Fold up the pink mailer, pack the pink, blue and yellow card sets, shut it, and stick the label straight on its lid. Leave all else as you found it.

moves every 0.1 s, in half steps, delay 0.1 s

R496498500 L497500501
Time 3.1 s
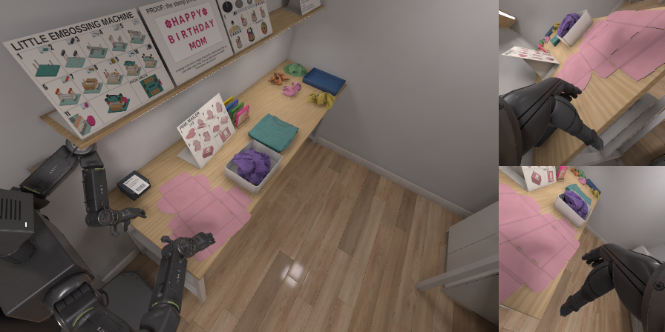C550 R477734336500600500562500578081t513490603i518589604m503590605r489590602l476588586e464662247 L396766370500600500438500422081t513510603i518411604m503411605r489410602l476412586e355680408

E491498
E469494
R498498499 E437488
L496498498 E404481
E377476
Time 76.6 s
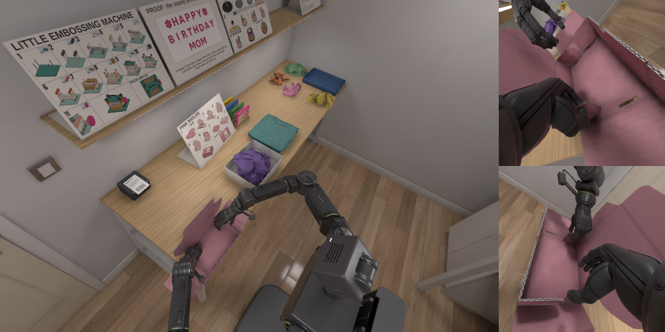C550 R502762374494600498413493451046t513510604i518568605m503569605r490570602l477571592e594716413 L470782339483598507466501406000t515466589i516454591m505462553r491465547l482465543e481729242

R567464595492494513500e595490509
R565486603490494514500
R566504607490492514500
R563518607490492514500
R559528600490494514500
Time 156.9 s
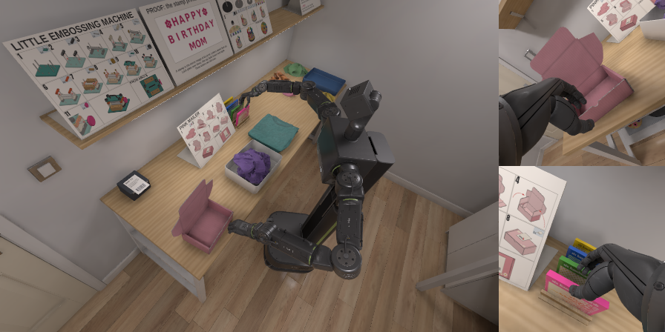C550 R514750595482594471415500552030t513518604i517561606m503561606r490561602l477563592e609690567 L516753364481598509587521455030t512482604i518439605m503439605r489439602l477437592e604687313

R504570516498504501500e467528488
R502580512
R503566505
R503538501
R504514498502500499500
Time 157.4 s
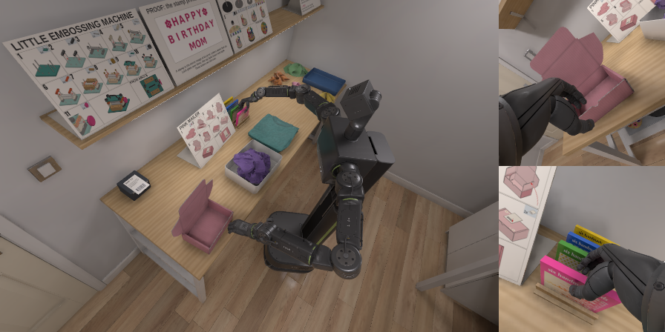C550 R514762597481594470415500553030t513518604i517561606m503561606r490561602l477563592e603695565 L516753364481598509587521455030t512482604i518439605m503439605r489439602l477437592e604687314

hold
Rt500505500i500494500m500494500r500494500l500495500
hold
Ri500493500m500494500r500494500l500495500
Rt500504500i500493499m500494499r500494500l500495500
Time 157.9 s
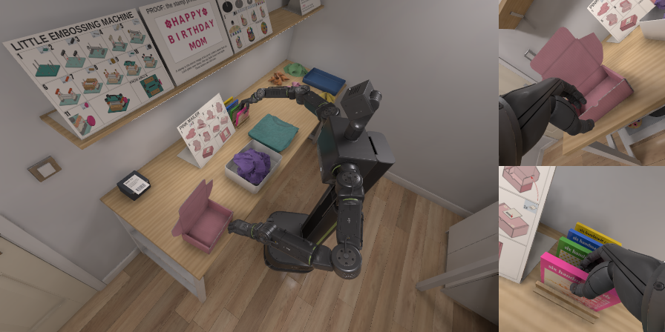C550 R514764597482594471415500553021t513522604i517555606m503556606r490556602l477558592e603696565 L516753364481598509587521455030t512482604i518439605m503439605r489439602l477437592e604687314

Ri500493499m500494499r500494500l500495500
Rt500504500i500494500m500495500r500494500l500495500
Rt500504500i500496500m500496500r500494500l500495500
Rt500499500i500501500m500495500r500494500l500495500
Rt500502500i500500499m500499500r500499499l500494500
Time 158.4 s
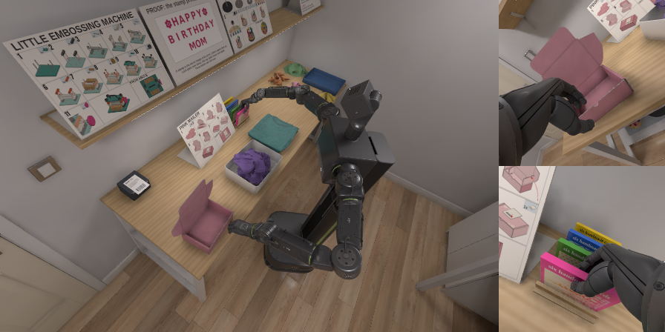C550 R514764597482594471415500553012t513524605i517548606m503548605r490548603l477551592e603696565 L516753364481598509587521455030t512482604i518439605m503439605r489439602l477437592e604687313

Rt500509498i500496499r500498499l500494500
Rt501515496i500493498m500500499r500498499
Rt501517495i500492498m500497499r500498499l501498499
Rt501516495m500497498r500498499l501498499
hold
Rt501515495l500499500
Ri499492497m500498499
Rl501498499
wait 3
R503498496
hold
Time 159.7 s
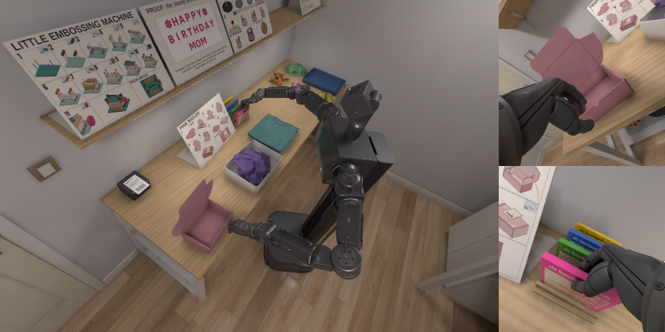C550 R514764597482594471415500553010t513525605i518547605m503548605r489547602l477546592e603696565 L516753364481598509587521455030t512482604i518439605m503439605r489439602l477437592e604687313

hold
R501498497
hold
hold
R502466499
R502432499
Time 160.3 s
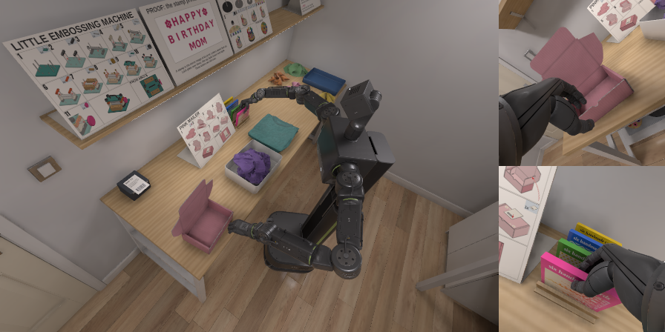C550 R514764597482594471415500553010t513525605i518547605m503548605r489547602l477546592e603696565 L516753364481598509587521455030t512482604i518439605m503439605r489439602l477437592e604687314

R502400499
R504384498l500499500
R504374498
R505370497
R514376492501500502500
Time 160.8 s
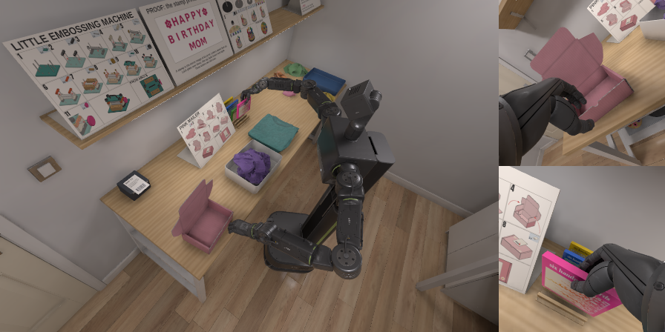C550 R514742597482594471415500553009t513526605i518548606m503548605r489547602l477546592e609688568 L516753364481598509587521455030t512482604i518439605m503439605r489439602l477437592e604687313

R529388482504500507500
R560414463508500514500t500514495i499490496
R583438444510498519500
R585460422510496519500e628470502
R569474404509494518500e604480494
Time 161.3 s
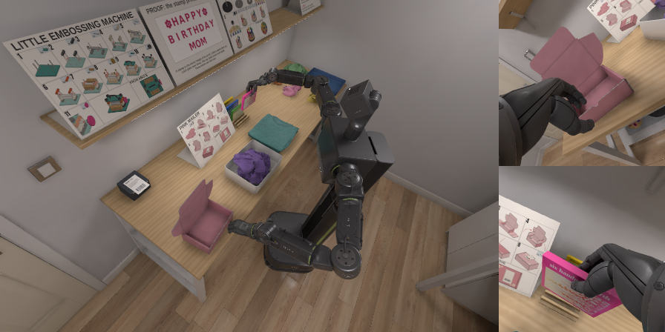C550 R522723592475594476416492554009t513526604i517547606m503548605r489547602l477546592e625681570 L516753364481598509587521455030t512482604i518439605m503439605r489439602l477437592e604687313

R537484387505490513500
R509492377503488510500
R487496371501486506500
R478498366501484506500
R477498365501484506500
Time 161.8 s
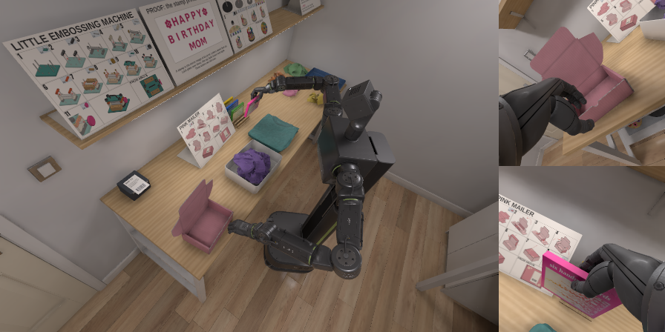C550 R528719566467592479414480547009t513526604i517547605m503548605r489547602l477546592e639678569 L516753364481598509587521455030t512482604i518439605m503439605r489439602l477437592e603687314

R477498365501484506500
R477498365500484504500t499514496m500499500
R475498366500484504500
R475498366500486504500
R475496368501486506500
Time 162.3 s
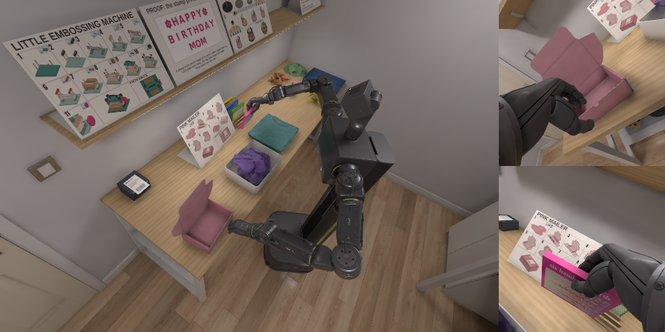C550 R523719537466591476410476537010t513526604i517547605m503548605r489547602l476546592e629680570 L516753364481598509587521455030t512482604i518439605m503439605r489439602l477437592e603687314

R476496367499486507500
R476496367499484507500
R476498367501484506500e395520477
R476496367501484506500e391516470
R475496368501486506500
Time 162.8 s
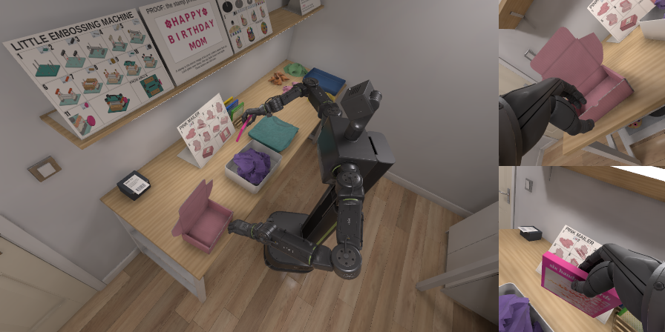C550 R517719511465590473408472528010t513525604i517547605m503548605r489547602l476546592e610685568 L516753364481598509587521455030t512482604i518439605m503439605r489439602l477437592e603687314

R476496367501486506500
R476498367501486506500
R476498367501486506500
R477496369501486506500e394516425
R478496375501486506500
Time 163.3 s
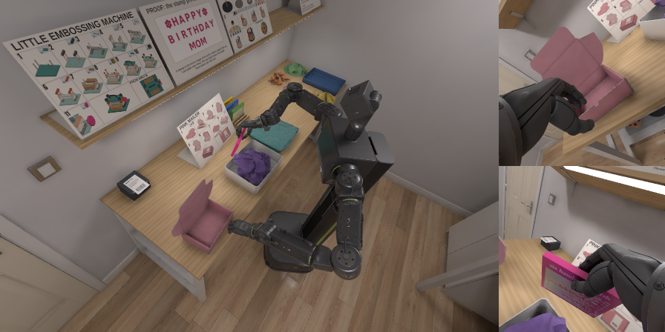C550 R511719479464589471407468516010t513525604i517547605m503548605r489547602l476546592e586689558 L516753364481598509587521455030t512482604i518439605m503439605r489439602l477437592e604687313

R486496415502490504500
R494496455
hold
R504498503
hold
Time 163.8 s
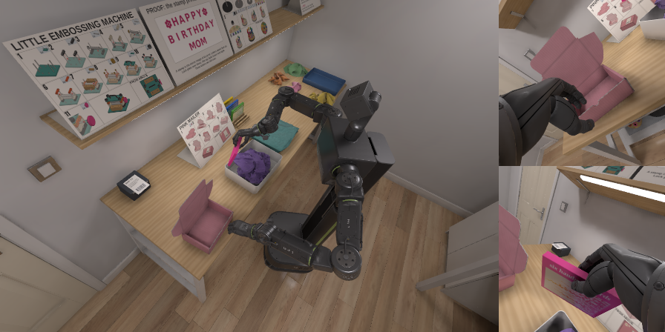C550 R508718465464588470407466511010t513525604i517547605m503548605r489547602l476546592e573691547 L516753363481598509587521455030t512482604i518439605m503439605r489439602l477437592e604687313

hold
hold
hold
R502500504
hold
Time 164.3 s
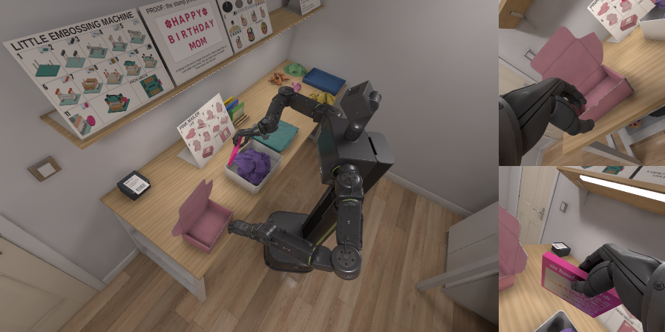C550 R508719465464588470407466511010t513525604i517547605m503548605r489547602l476546592e573691547 L516753364481598509587521455030t512482604i518439605m503439605r489439602l477437592e604687313

hold
hold
hold
B500502499
B501506497
R503498501 B501513495
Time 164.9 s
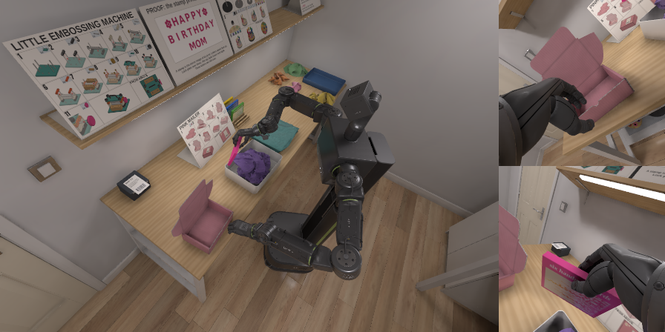C550 R508719465464588470407466511010t513525604i517547605m503548605r489547602l476546592e573691547 L516753364481598509587521455030t512482604i518439605m503439605r489439602l477437592e604687313

B502521492
B502529489
B503535487
Rt499514496i500489496r501500500l500499500 B504541484
B504546482
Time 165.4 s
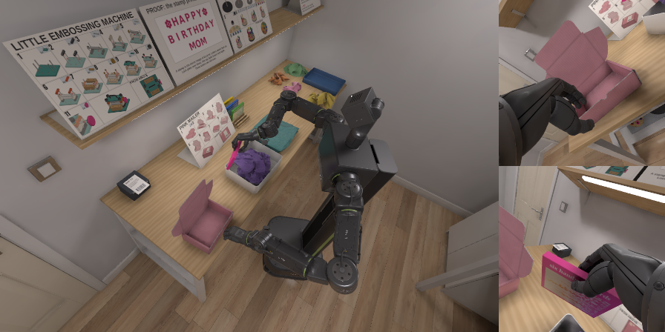C550 R507719458463588471407466514010t513525604i517547605m503548605r489547602l476546592e575691537 L512753356482598510585521452030t512482604i518439605m503439605r489439602l477437592e598687302

B505551480
B505556479
B506559477
B506562476
B507564475
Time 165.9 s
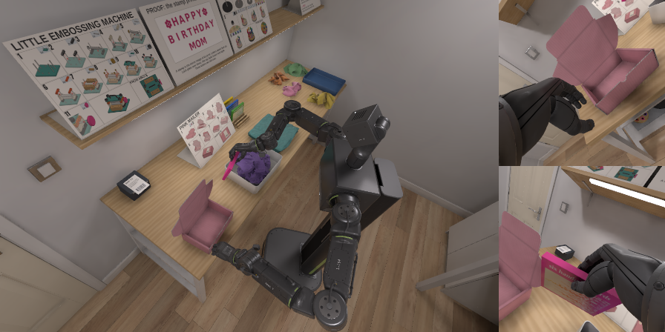C550 R504719438461588474409466522010t512525605i517547606m503548605r490547602l476546592e578691514 L500753336483598512581521445030t512482604i518439605m503439605r489439602l477437592e583687278

B507565474
B506565474
B506565475
B506564476
B506562476
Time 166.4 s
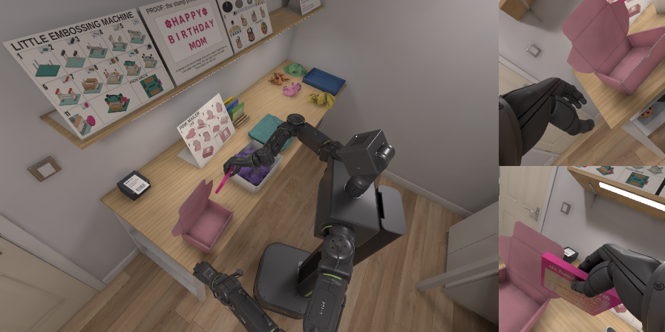C550 R498719416459588478411466531010t512525605i517547605m503548605r490547602l476546592e580691485 L484753315484598513575521437030t512482604i518439605m503439605r489439602l477437592e562687250

Rr499500500l501498499 B506559477
B506555479
B505550481
Rr500498499l501499500 B504545482
B504540484
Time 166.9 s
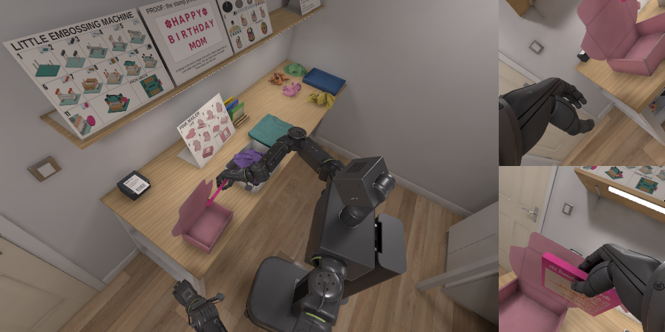C550 R492719398457588481414466538010t512525605i517547606m503548605r489547602l476545592e579691459 L470753298485598515570521432030t512482604i518439605m503439605r489439602l477437592e541687226

B503534487
B502527490
B501519492
B501512495
B501506498
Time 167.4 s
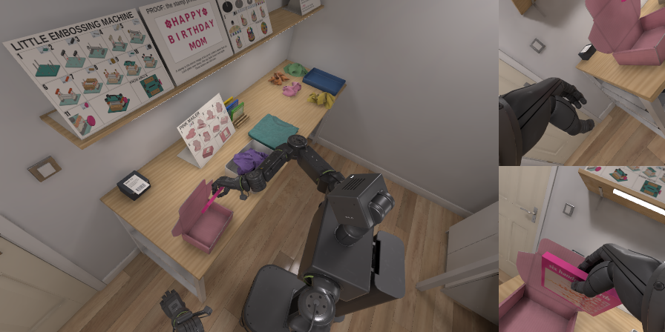C550 R488719389456588483415466541010t512525605i517547605m503548605r489547602l477545592e578691446 L462753290486598515567521429030t512482604i518439605m503439605r489439602l477437592e529687214

hold
hold
hold
hold
R491540486505498507500
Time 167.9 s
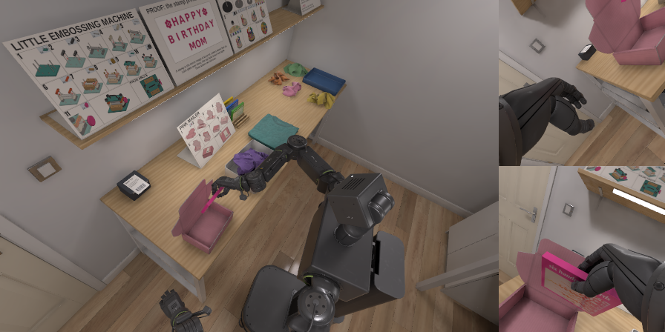C550 R488719389456588483416466542010t512525605i517547605m503548605r489547602l477545592e577691444 L462753290486598515567521429030t512482604i518439605m503439605r489439602l477437592e528687213

R478584474508496515500
R470618465512494522500e474580469
R469626463514494523500
R474628469512496522500
R478630477511496521500t501515496r500499500l500499499e491588457
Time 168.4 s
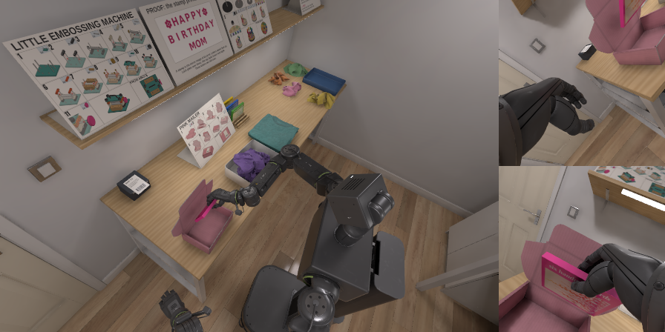C550 R483735384448585487418455537010t512525605i517547605m503548605r489547602l477545592e573703440 L461753290486598515567521429030t512482604i518439605m503439605r489439602l477437592e528687213

R485630489511498521500e501584457
R490624496509498519500e505576459
R496606502e505560464
R497580503t500511497i500492497e503542473
R500548503500500500500t500504499i500497499m500499500
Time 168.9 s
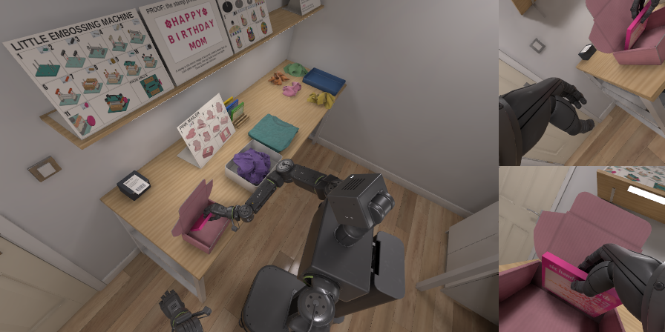C550 R478764382437577492425442532010t513525605i517547606m503548605r489546602l476545591e573720431 L462753290486598515567521429030t512482604i518439605m503439605r489439602l477437592e528687213

R504522501498500496500t500499500i500501500m500501500r500501500l500501500
R508506500497502492500t500499500m500502500r500502500l500502500
R511504497495502490500t500501500m500501500r500501500l500501500
R513506495497502489500t499500500m500501500r500501500l500501500
R513506495497500489500t500498500i500502500m500502500r500502500l500502500
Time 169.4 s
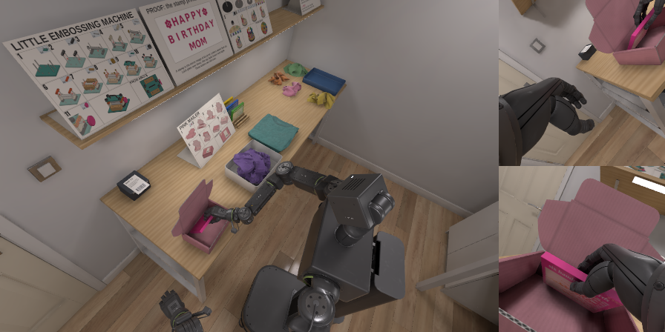C550 R479769381440580491423446533013t513523605i518548606m503549605r489548602l477546591e573722429 L462753290486598515567521429030t512482604i518439605m503439605r489439602l477437592e528687213

R513508495497502489500t500493499i500512500m500509500r500507500l500510500
R513510495498502487500t500499499i500505500m500503500r500505500l500506500
R513512495499504486500t500497499i500507499m500506500r500508500l500508500
R513512495502506486500t499500500i500502500l500506500
R511514497502506486500t500494500i500508500m500509500r500509500l500511500
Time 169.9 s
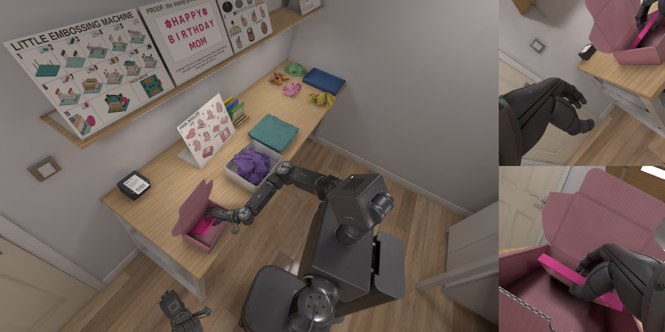C550 R481771380447584491419453535024t513519604i518556605m503555605r489554602l477554591e572722429 L462753290486598515567521429030t512482604i518439605m503439605r489439602l477437592e528687213

R510516495504506484500t500498500i500503500m500504500r500504500l500505500
R508516497504506484500t500494500i500507500m500507500r500507500l500507500
R507518495505506486500t500498500i500502500m500502500r500502500l500503500
R506518497504506487500t500493500i500507500m500507500r500507500l500507500e481496488
R504520498504506487500t500496500i500502500m500502500r500502500l500503500
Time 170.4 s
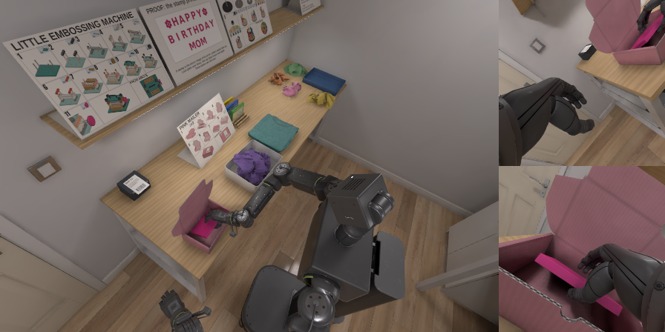C550 R483776379458590496416462538039t512512605i518564606m503564605r489564602l477566592e570722427 L462753290486598515567521429030t512482604i518439605m503439605r489439602l477437592e528687213

R503520500502504486500t500491500i500507500m500507500r500507500l500507500
R504522498504504484500t500495500i500503500m500502500r500503500l500503500
R503522500502504486500t500490499i500507500m500507500r500508500l500506499
R504524498504504487500t500494499i500504500m500504500r500504500l500503500
R503526500504504487500t501489499i500509500m500509500r500509500l500507498
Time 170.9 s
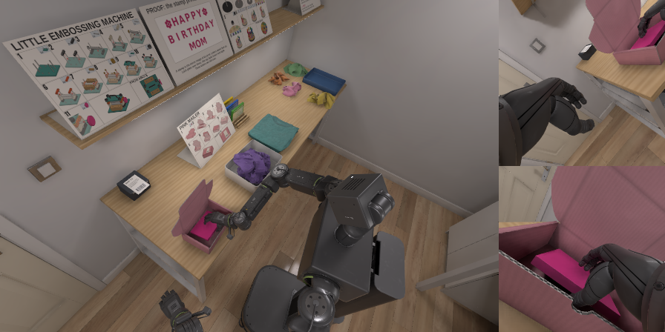C550 R483781379467594499414470541059t512500604i518572606m503572605r489573602l477575591e566722424 L462753290486598515567521429030t512482604i518439605m503439605r489439602l477437592e528687213

R503524500502504489500
R503516500500502492500l500503499
Rt500504501
Rt499507501
Rt499508501
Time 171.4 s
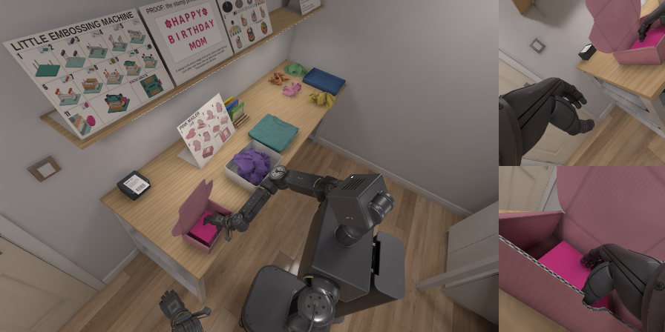C550 R484785379474597500412476542074t513493604i518580606m503579605r489580602l477580590e565723422 L462753290486598515567521429030t512482604i518439605m503439605r489439602l477437592e528687213

Rt499507501
R501496501t500506501
R504480501t500505500
R506458500497498503500e501480517
R507426501489496506500t500500499e507468534
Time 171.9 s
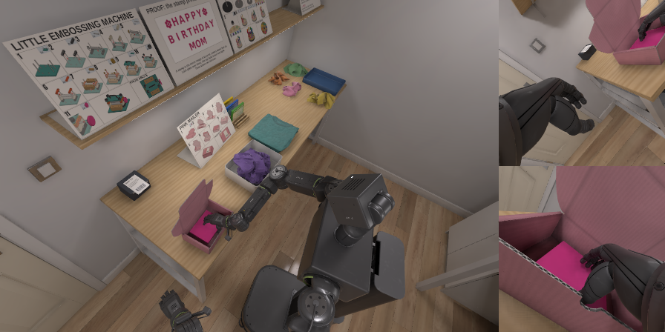C550 R484783379474597500412476542065t513502605i518580606m503579605r489580602l477580590e565722422 L461753290486598515567521429030t512482604i518439605m503439605r489439602l477437592e528687213

R507402504483496509500t500502500i500498500m501497500r500498500l500498501e515458543
R508386510482496511500t500507500i500493500m501492500r500492500l500492502e521452549
R508382515484496512500t500513500i500489500m500488500r500489500l500489502e522450547
R508382521488496510500t500512500i500489500m500488500r500489500l500489501e523448546
R510384525493496510500t500509500i500489500m500489500r500488500l500495500e523448543
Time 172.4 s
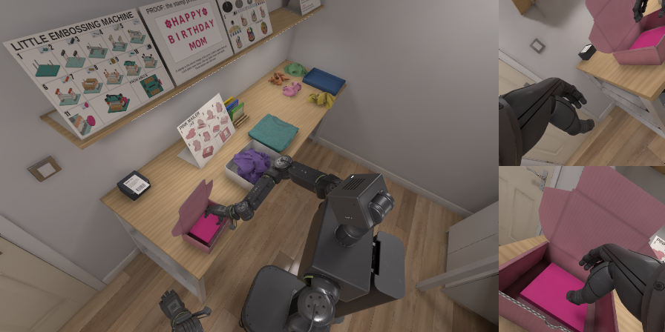C550 R485761380467594489413474542047t513511604i518571606m503570605r489571602l477570592e568714431 L462753290486598515567521429030t512482604i518439605m503439605r489439602l477437592e528687213

R511382529496498510500t500503500i500495500m500495500r500495500l500496500e523444540
R514384529496498510500t500502500i500495500m500496500r500495500l500496500
R513382531496498510500m500499500l500496500
R513384531496498510500t500506499i500495499m500497499
R513384531496498510500t500499500i500498500m500499500e527446527
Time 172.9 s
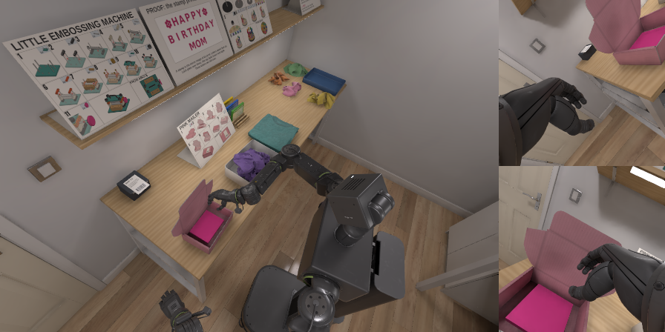C550 R487736386460591485414469541032t513517604i518561606m503561605r489562603l477563592e573702440 L462753290486598515567521429030t512482604i518439605m503439605r489439602l477437592e528687213

R513390528498498509500t500500501i500500499e525444526
R511422518497498506500t500499500i500501500
R506460508
hold
hold
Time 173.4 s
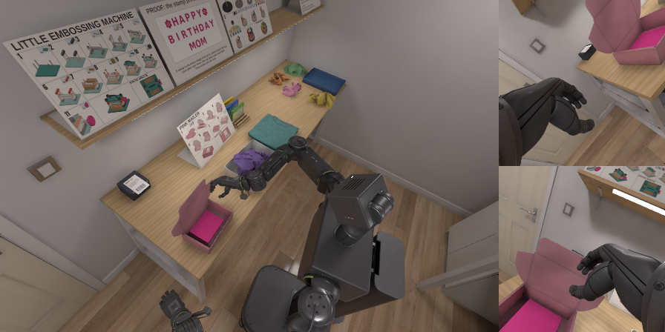C550 R488719390456588483415466541030t513518604i518560605m503560605r489561603l477563592e578693445 L462753290486598515567521429030t512482604i518439605m503439605r489439602l477437592e528687213

hold
hold
B499497501
B499491503
B498484506
B497478509
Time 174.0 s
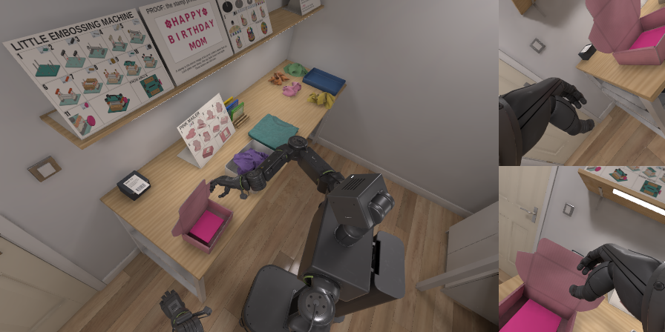C550 R488719390457589483415466541030t513518604i518560605m503560605r489561603l477563592e579693446 L462753290486598515567521429030t512482604i518439605m503439605r489439602l477437592e529687214

B495472511
B494466514
B494460516
B494455518
B493450520
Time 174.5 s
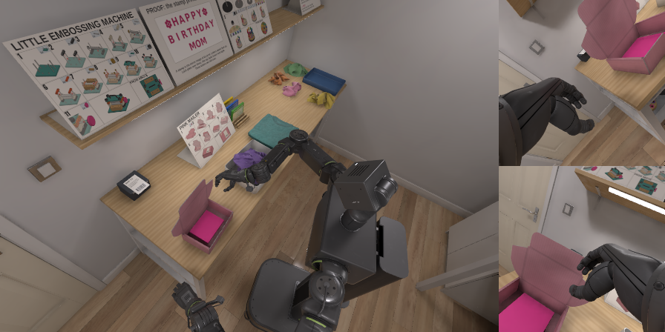C550 R494719399457588481413466537030t513518604i518560605m503560605r489561603l477563592e581693459 L472753298485598515570521432030t512482604i518439605m503439605r489439602l477437592e542687225

B492445522
B491441523
B491438524
B490434526
B490431527
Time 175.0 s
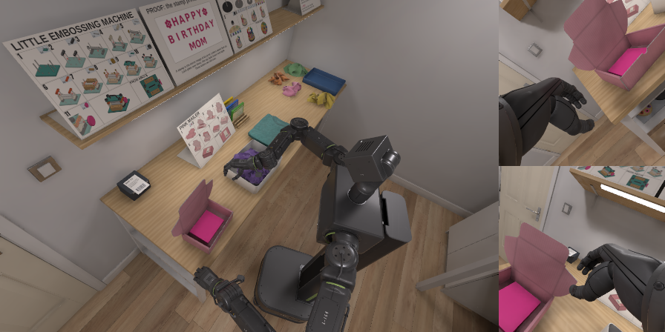C550 R502719415459588478411466530030t513518604i518560605m503560605r489561603l477563592e585693483 L487753312484598513575521437030t512482604i518439605m503439605r489439602l477437592e565687247

B490430528
B490429528
B490427528
B490427529
B490427529
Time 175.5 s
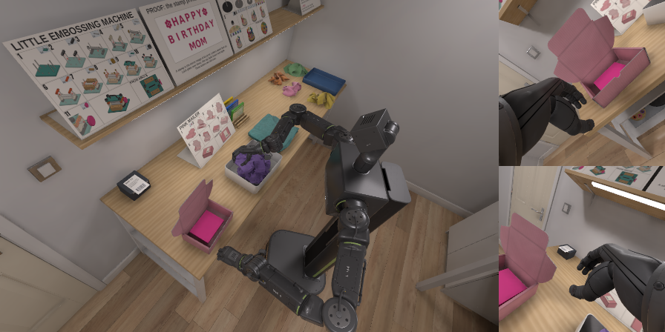C550 R511719439462588473408466520030t513518604i518560605m503560605r489561603l477563592e586693514 L509753336482598511582521446030t512482604i518439605m503439605r489439602l477437592e591687277

B490428528
B490430528
B490432527
B491435526
B491438524
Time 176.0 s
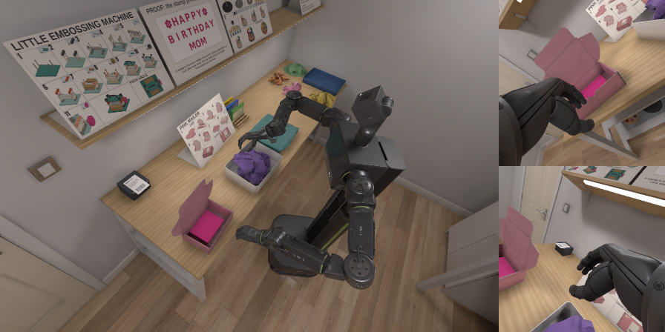C550 R518719463465588469406466510030t513518604i518560605m503560605r489561603l477563592e584693544 L526753360481598509587521455030t512482604i518439605m503439605r489439602l477437592e614687310

B492441523
B492445522
B493450520
B493456517
B494461515
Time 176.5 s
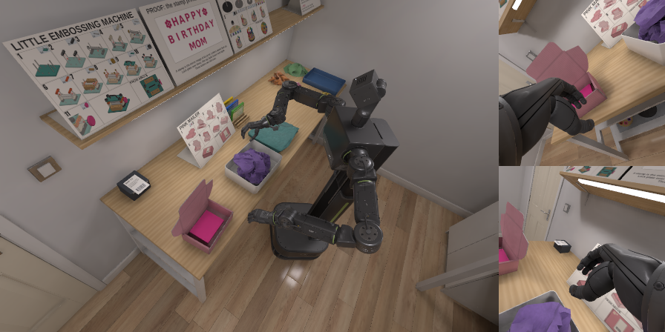C550 R521719482467588466406466502030t513518604i518560605m503560605r489561603l477563592e580693569 L538753381481598508590521463030t512482604i518439605m503439605r489439602l477437592e630687338

B495466513
B496472511
B496479509
B497485506
B499491503
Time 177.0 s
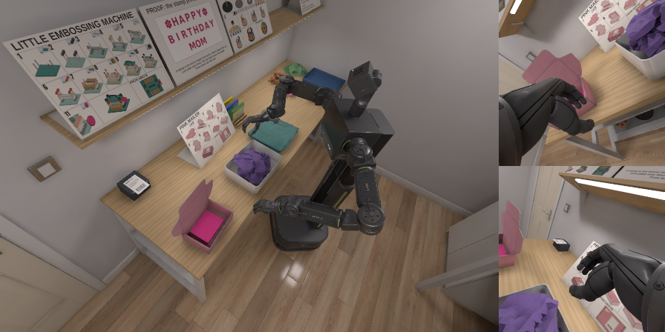C550 R522719493469588465406466498030t513518604i518560605m503560605r489561603l477563592e577693583 L544753392480598507592521467030t512482604i518439605m503439605r489439602l477437592e638687354

hold
hold
hold
L503498501
hold
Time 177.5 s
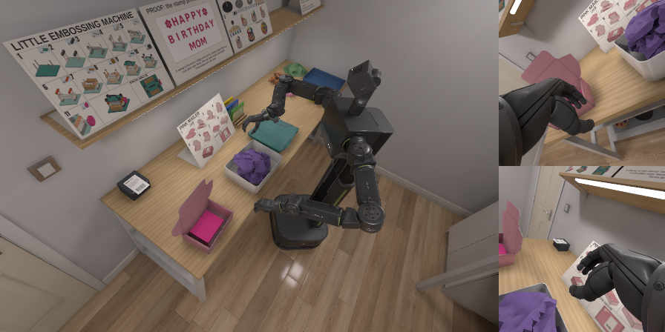C550 R522719494469588465406466497030t513518604i518560605m503560605r489561603l477563592e576693584 L545753393480598507592521468030t512482604i518439605m503439605r489439602l477437592e639687356

hold
hold
hold
hold
R508502544499508498500
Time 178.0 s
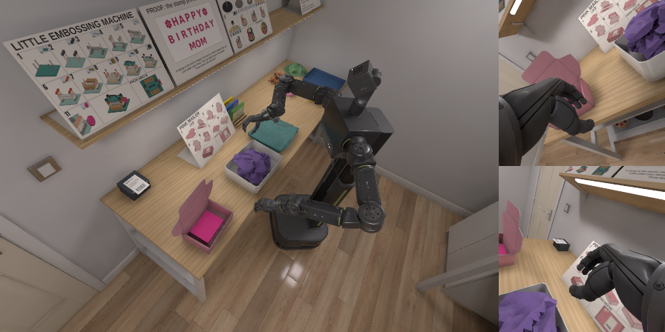C550 R522719494469588465406466497030t513518604i518560605m503560605r489561603l477563592e576693584 L545753394480598507592521468030t512482604i518439605m503439605r489439602l477437592e639687356

R513504589499516496500
R517506622498520494500
R520506629498522494500
R518508630500522494500e587478575
R517508628499522492500e591474569
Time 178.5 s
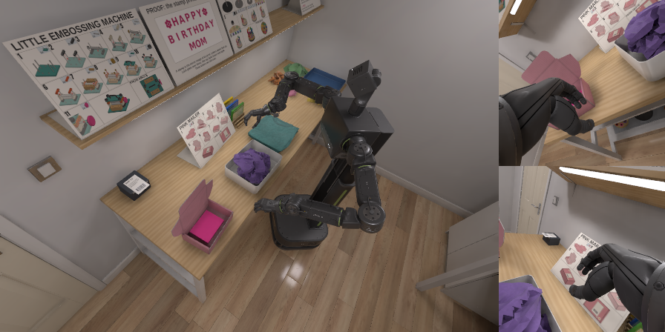C550 R524720511468589467405469507030t513518604i518560605m503560605r489561603l477563592e587692596 L545753394480598507592521468030t512482604i518439605m503439605r489439602l477437592e639687356

R517508628499524492500e592472560
R517508628497524492500
R519506627498524494500
R519506627500522494500
R519508627500522494500
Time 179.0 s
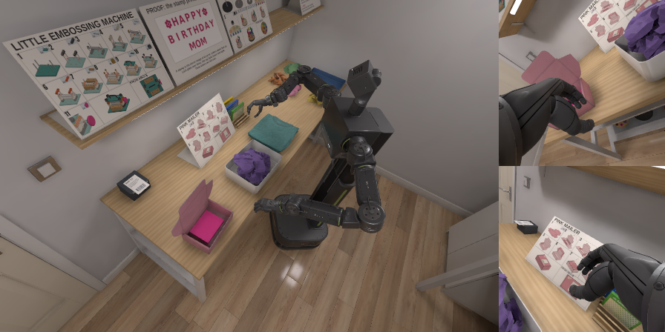C550 R527722536468590471406473522030t513518604i518560605m503560605r489561603l477563592e608686609 L545753394480598507592521468030t512482604i518439605m503439605r489439602l477437592e639687356

R517508628499522492500
R517508628499524492500
R517508628499524492500
R511508624500522494500
R500510617498520494500
